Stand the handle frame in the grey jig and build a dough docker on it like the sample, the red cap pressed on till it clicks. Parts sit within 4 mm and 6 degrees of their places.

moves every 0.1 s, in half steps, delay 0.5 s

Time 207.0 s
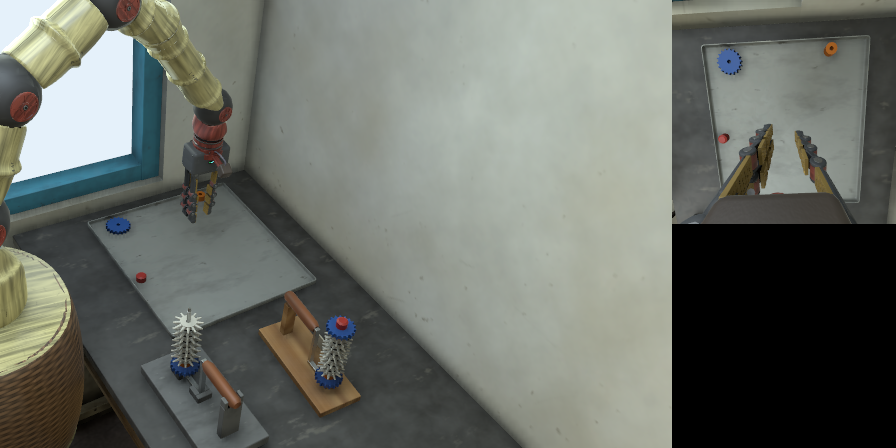C538 R470790620496600502577502564034e431644560

R492528602
R494534581
R496534551
R498520520
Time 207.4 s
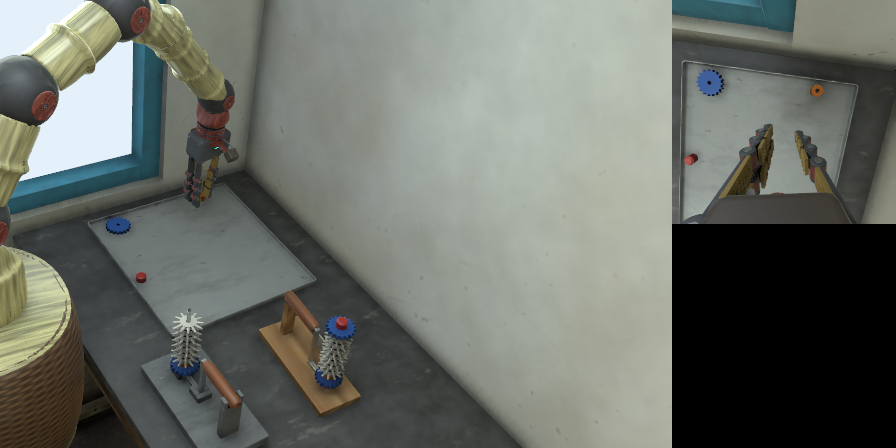C538 R468797643494600503564502577035e432656574

hold
R501496496
R501498496503500500500
hold
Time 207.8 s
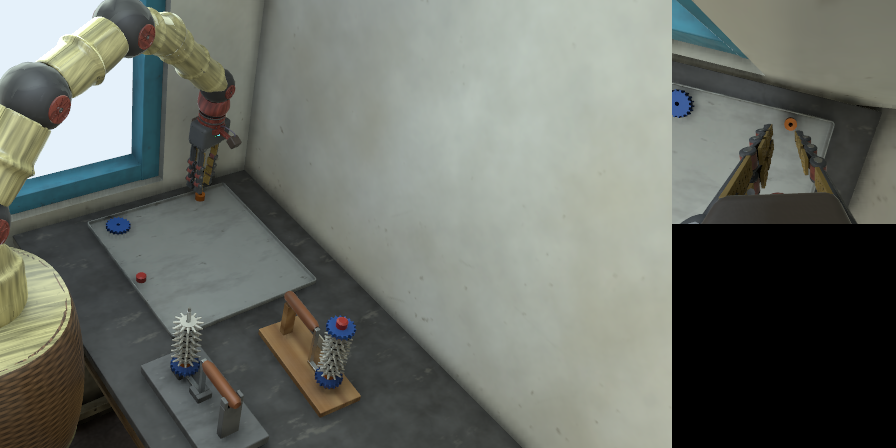C538 R466803664494600502558502581034e432670586

hold
R501512496
R501526496
R500534493
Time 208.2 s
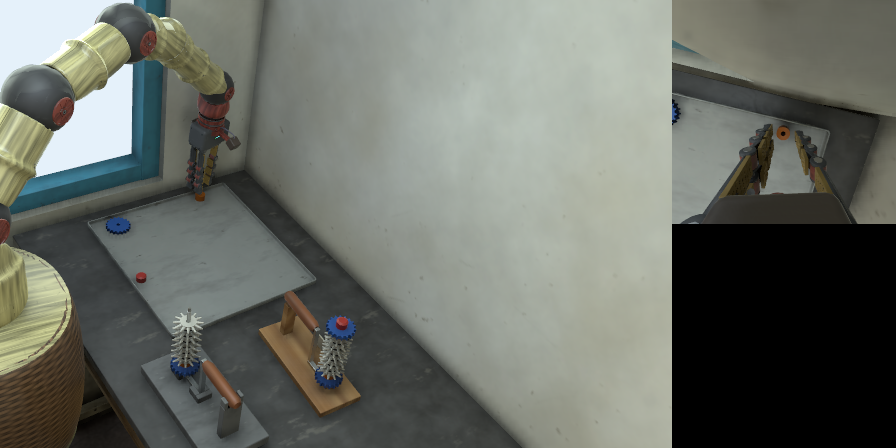C538 R466806667494600503558501581035e432673588

R500528497
R500522497
R498514496
R500504497
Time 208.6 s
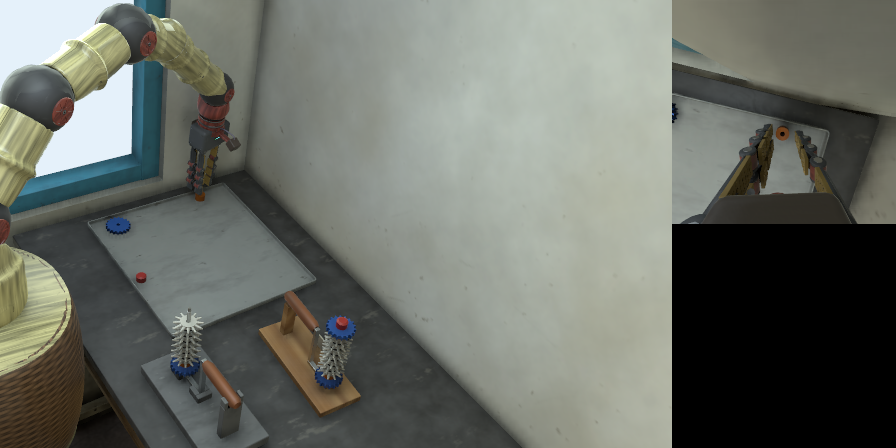C538 R466807667495600504558500581034e432674588

R500500497500500500465
hold
hold
hold
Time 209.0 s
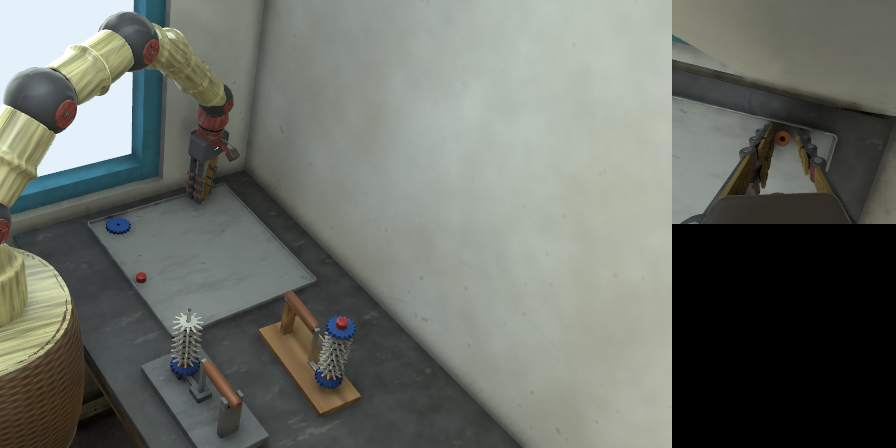C538 R466815667494600504558500581034e433679590

R500500497
hold
hold
hold
